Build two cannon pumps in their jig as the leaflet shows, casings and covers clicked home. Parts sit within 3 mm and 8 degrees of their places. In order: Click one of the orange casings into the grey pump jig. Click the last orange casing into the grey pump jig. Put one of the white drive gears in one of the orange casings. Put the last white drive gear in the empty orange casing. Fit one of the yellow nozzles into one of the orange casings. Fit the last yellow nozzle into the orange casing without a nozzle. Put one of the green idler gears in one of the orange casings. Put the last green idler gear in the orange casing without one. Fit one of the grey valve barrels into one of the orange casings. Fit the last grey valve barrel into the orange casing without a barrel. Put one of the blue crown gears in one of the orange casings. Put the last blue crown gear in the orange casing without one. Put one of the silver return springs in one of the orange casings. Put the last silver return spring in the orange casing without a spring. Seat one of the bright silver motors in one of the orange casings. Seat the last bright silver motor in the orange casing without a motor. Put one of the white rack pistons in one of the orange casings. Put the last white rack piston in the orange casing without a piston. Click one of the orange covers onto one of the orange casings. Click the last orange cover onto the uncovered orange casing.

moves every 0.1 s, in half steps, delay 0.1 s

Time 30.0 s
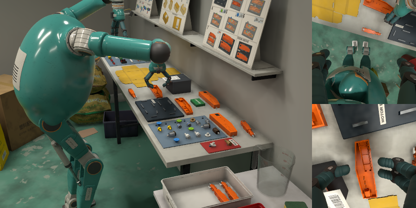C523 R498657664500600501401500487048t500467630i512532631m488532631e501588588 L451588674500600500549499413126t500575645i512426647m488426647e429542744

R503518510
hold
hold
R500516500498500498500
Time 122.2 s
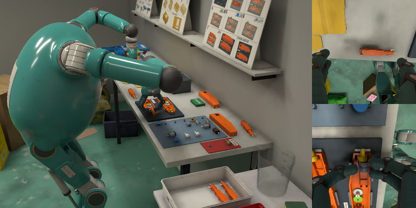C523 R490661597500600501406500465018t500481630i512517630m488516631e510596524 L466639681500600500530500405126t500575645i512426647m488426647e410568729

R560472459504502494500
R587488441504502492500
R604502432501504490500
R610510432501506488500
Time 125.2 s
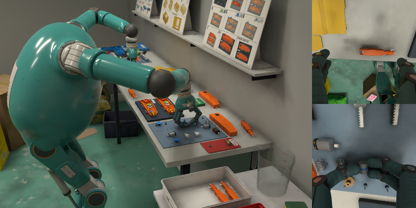C523 R531667572515599506406516469010t500485629i512513630m488513630e502591498 L466639681500600500530500405126t500575645i512426647m488426647e410568729

R498480502i500497499
R496468504
R489464523498500502500e511480515
R475468550494500504500
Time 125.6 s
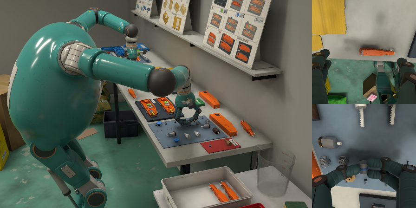C523 R531663572515599506406516469010t500485629i512513630m488513630e502589498 L466639681500600500530500405126t500575645i512426647m488426647e410568729

R462474572490500505500
R455478585488500507500
R451480591486500507500
R449484591486500507500
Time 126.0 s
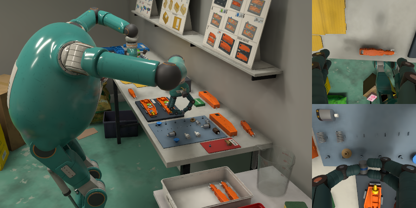C523 R523656586511599500406510468010t500485629i512513630m488513630e508588512 L466639681500600500530500405126t500575645i512426647m488426647e410568729

R453496581486500507500
R462512564486502507500
R472524542490502505500
R487528521496502502500
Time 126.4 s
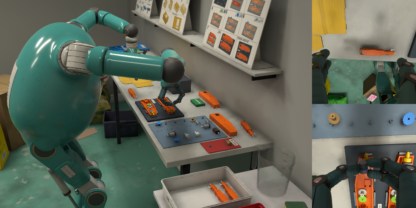C523 R513656603506599489405502468010t500485629i512513630m488513630e511591534 L466639681500600500530500405126t500575645i512426647m488426647e410568729

R496524506498500502500
hold
R500502500
hold
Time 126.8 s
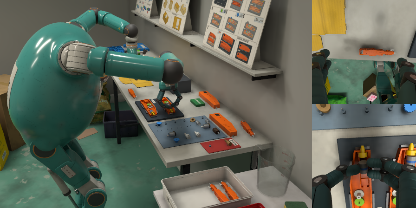C523 R511660605504599486405500468010t500485629i512513630m488513630e511594539 L466639681500600500530500405126t500575645i512426647m488426647e410568729

hold
R500504496
R502510492
R502510494
R502506498
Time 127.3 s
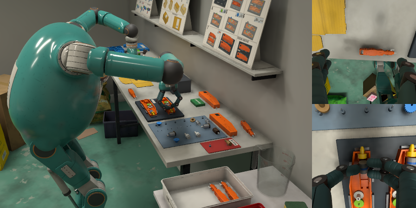C523 R511661605504599487405500468010t500485629i512513630m488513630e511594538 L466639681500600500530500405126t500575645i512426647m488426647e410568729

R500502502
R498502504502500500500
R498502502508500502500
R500502498514500505500
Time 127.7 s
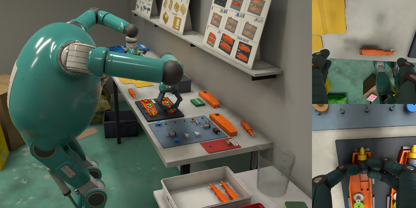C523 R511662605504599487405500468010t500485629i512513630m488513630e511595538 L466639681500600500530500405126t500575645i512426647m488426647e410568729

R502504498516500505500
R502504498516500505500e498500466
R502502498510500503500
hold
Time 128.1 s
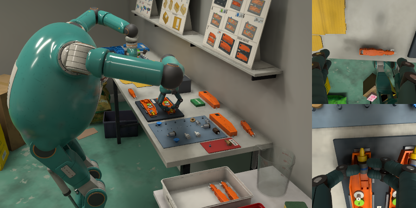C523 R511663605501600498405500468010t500485629i512513630m488513631e510596531 L466639681500600500530500405126t500575645i512426647m488426647e410568729

R498500500
hold
Ri500498499m500498499
Rt500501500i500499500m500499500
Rt500499500i500501500m500501500
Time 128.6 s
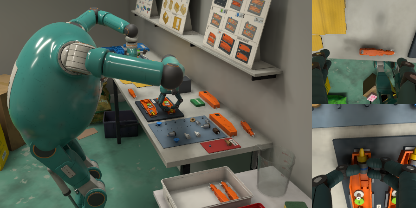C523 R511663605500600500405500468010t500485629i512513630m488513631e510595530 L466639681500600500530500405126t500575645i512426647m488426647e410568729

Rt500498500i500502500m500502500
Rt500496500i500504500m500504500
Rt500495500i500505500m500505500
Rt500497500
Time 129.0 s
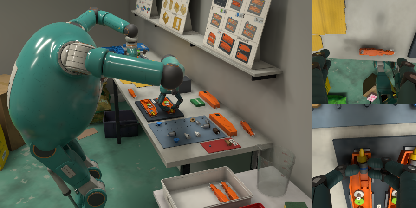C523 R511663604500600500405500469014t500483630i512515631m488514631e510595530 L466639681500600500530500405126t500575645i512426647m488426647e410568729

Ri500503500m500503500
hold
hold
hold
R500494500
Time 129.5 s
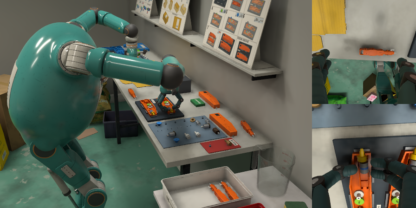C523 R511663604500600500405500469022t500480630i512519631m488519631e510595530 L466639681500600500530500405126t500575645i512426647m488426647e410568729

R500486498
R501476490500502500500
R503472474502506500500
R505474444502514500500
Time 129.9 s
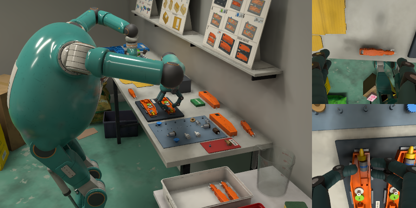C523 R511659603500600500405500470022t500480630i512519631m488519631e511594529 L466639681500600500530500405126t500575645i512426647m488426647e410568729

R507480413500520500500
R508488393500524500500
R507496381500526500500
R509502377500528500500
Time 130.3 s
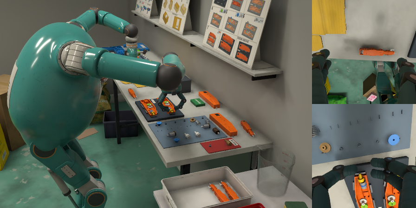C523 R513655584501600501401501485022t500480630i512519631m488519631e508590512 L466639681500600500530500405126t500575645i512426647m488426647e410568729

R509506377500528500500
R507508377500528502500
R505508382500528502500
R506508393500524500500e440456431
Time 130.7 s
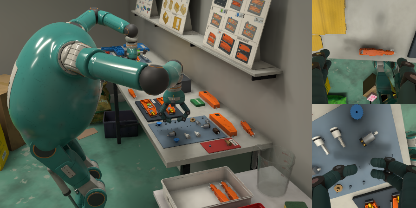C523 R515656557500600501400500506022t500480630i512519631m488519631e496584488 L466639681500600500530500405126t500575645i512426647m488426647e410568729

R505510410498520500500
R504508430498516500500
R503508450500512500500
R503502474500506500500
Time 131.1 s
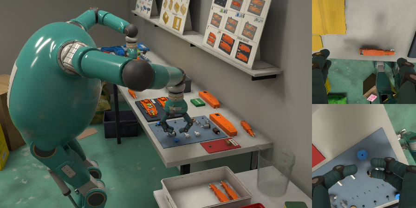C523 R515658539501600500402500520022t500480630i512519631m488519631e484576476 L466639681500600500530500405126t500575645i512426647m488426647e410568729

hold
hold
hold
R500516500500500502500
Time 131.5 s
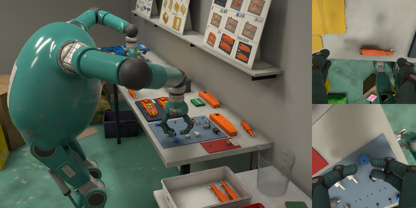C523 R516658537500600500402500522022t500480630i512519631m488519631e482574474 L466639681500600500530500405126t500575645i512426647m488426647e410568729

R500530500
R500530500500500502500
R502524500
R500514500
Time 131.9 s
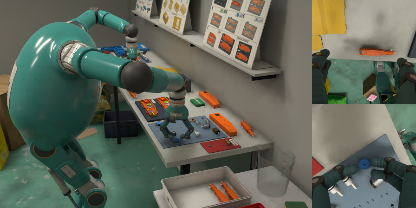C523 R516664537499600500402499522022t500480630i512519631m488519631e483577475 L466639681500600500530500405126t500575645i512426647m488426647e410568729

hold
R500500500
hold
Rt500506500i500496500m500496500
Ri500495500m500495500
Rt500505500i500495500m500495500
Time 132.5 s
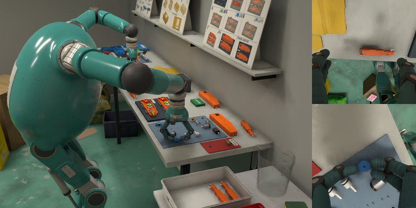C523 R516665537499600500402499522020t500481630i512518631m488518631e484578475 L466639681500600500530500405126t500575645i512426647m488426647e410568729

Rt500501500i500498500m500498500
Rt500501498i500499499m500498499
Rt500502497i500498498m500498498
hold
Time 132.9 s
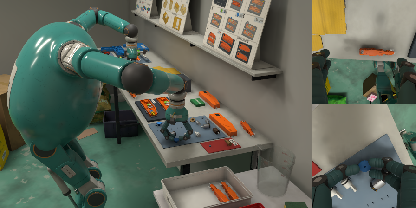C523 R516665537499600500402499522015t500484630i512516631m488516631e484578475 L466639681500600500530500405126t500575645i512426647m488426647e410568729

Rt500504498i500497498m500497498
Ri500497499m500497499
R500494500
R500486502
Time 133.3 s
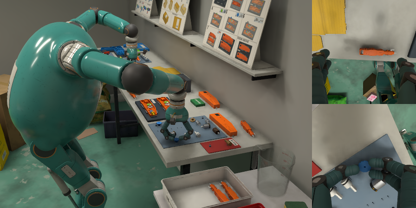C523 R516665537499600500402499522015t500483629i512516630m488516631e484578475 L466639681500600500530500405126t500575645i512426647m488426647e410568729

R500472508
R497462520500498500500
R495460550500492500500
R495466582500486500500
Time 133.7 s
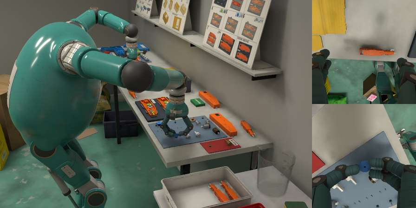C523 R515659539499600500402499522015t500484629i512516631m488516631e484576475 L466639681500600500530500405126t500575645i512426647m488426647e410568729

R492474603500484500500e560526561
R490480611500482500500e564528576
R488484613500482500500e561530585
R490488613502482500500e555528593
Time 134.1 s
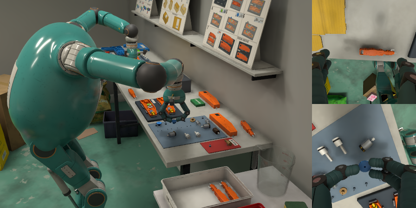C523 R514653559499600500400499510015t500484629i512516631m488516631e496582488 L466640681500600500530500405126t500575645i512426647m488426647e410568729

R490496613502482500500
R489498615500482500500
R489498615500482500500
R489502615500482500500
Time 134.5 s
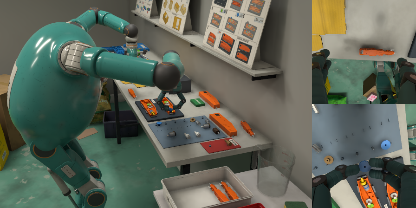C523 R512652584499600500400499496015t500484629i512516631m488516631e507588509 L466639681500600500530500405126t500575645i512426647m488426647e410568729

R489504615500482500500
R488504613502482500500
R488508611502482500500
R490510609502482498500
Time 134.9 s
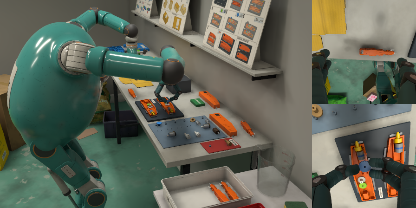C523 R509652609499600500402499482015t500484629i512516631m488516631e511591534 L466639681500600500530500405126t500575645i512426647m488426647e410568729

R490512597500484498500e490500597
R492514579500488500500
R495518550502492500500
R497520524
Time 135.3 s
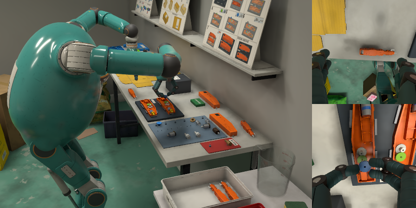C523 R507655630499600500404499471015t500484629i512516631m488516631e509592555 L466639681500600500530500405126t500575645i512426647m488426647e410568729

R500514508
R500506502
hold
hold
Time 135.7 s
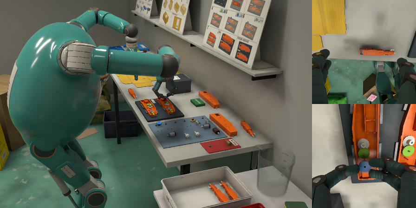C523 R507658633499600501405499469015t500484629i512516631m488516631e508594558 L466639681500600500530500405126t500575645i512426647m488426647e410568729

R502500500500498502500
R502504500498498504500t500503499m500496498
R502506500498500502500
hold
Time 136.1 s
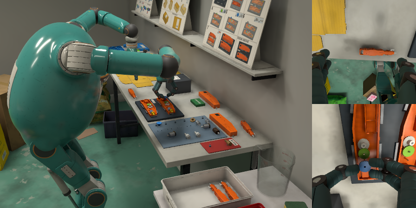C523 R507658633498600500405498468015t500484629i512516631m488516631e508594558 L466639681500600500530500405126t500575645i512426647m488426647e410568729

R500504500
R500506500
R500510500
R500512500
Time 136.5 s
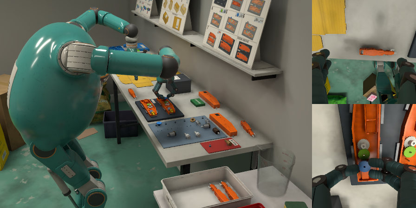C523 R507659633498600500405498469015t500483630i512515631m488515631e508595559 L466639681500600500530500405126t500575645i512426647m488426647e410568729

R500512500
R500510500
R500506500
hold
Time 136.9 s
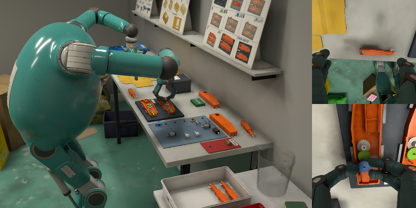C523 R507662633498600500405498469015t500483630i512515631m488515631e507596559 L466639681500600500530500405126t500575645i512426647m488426647e410568729

hold
Rt500503499i500498499m500498499
Rt500501500i500499500m500499500
Rt500499500i500501500m500501500
Rt500497500i500502500m500502500
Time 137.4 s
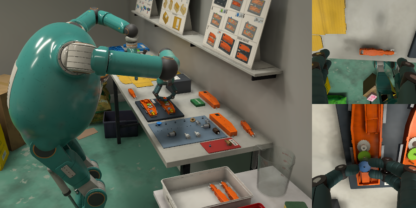C523 R507662633498600500405498469015t500483630i512515631m488515631e507596559 L466639681500600500530500405126t500575645i512426647m488426647e410568729

Rt500496500i500504500m500504500
Ri500503500m500503500
Rt500499499
hold
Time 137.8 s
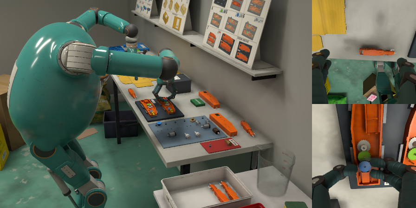C523 R507662633498600500405498469022t500480630i512519631m488519631e507596559 L466639681500600500530500405126t500575645i512426647m488426647e410568729

hold
R500492500
R500484498500502500500
R497478486500512500500
R494474466500526500500
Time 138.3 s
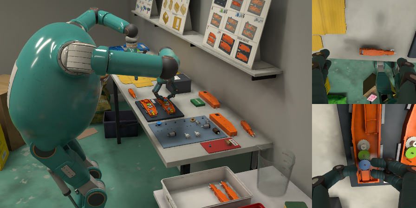C523 R507660633498600500404498471022t500480629i512519631m488519631e508596558 L466639681500600500530500405126t500575645i512426647m488426647e410568729

R490478432500550500500
R486486403498574498500
R485494383498588498500e510500387
R483498375498596500500
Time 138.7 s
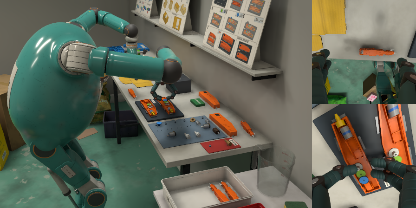C523 R504656616499600500401499514022t500480629i512519631m488519631e510595545 L466639681500600500530500405126t500575645i512426647m488426647e410568729

R481502373500600500500
R481504373500598498500
R483506385498590500500
R486510399498578500500
